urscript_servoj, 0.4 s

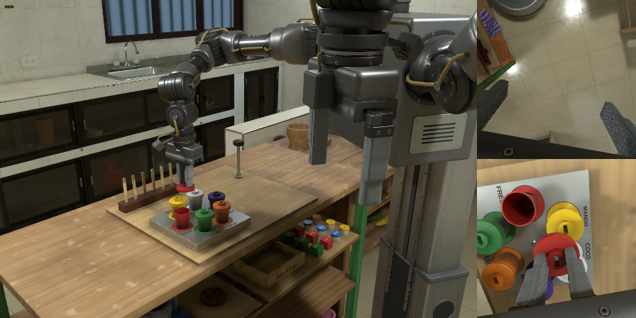R joints 84 57 -108 110 -69 -11 -74, 437 -390 150, 0 0 -100, 58 -81 0, 22. L joints -11 136 19 124 -63 38 145, 381 423 490, 0 0 -100, 0 100 0, 110. Torso joints 930. Base. Camera 618 836 677, -26 -90 -35, -96 27 0
servoj([1.4707, 0.9867, -1.8934, 1.9181, -1.2026, -0.1925, -1.2892]) # right
rq_move(205) # right
servoj([-0.1875, 2.3754, 0.3234, 2.1579, -1.1006, 0.6575, 2.5356]) # left
rq_move(0) # left
set_torso([0.930])
set_base([0.000, 0.000, 0.0000])

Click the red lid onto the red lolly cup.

servoj([1.4314, 0.8065, -1.8716, 1.8621, -1.2098, -0.2085, -1.2309]) # right
rq_move(225) # right
servoj([-0.1855, 2.3768, 0.3268, 2.1627, -1.0998, 0.6589, 2.5421]) # left
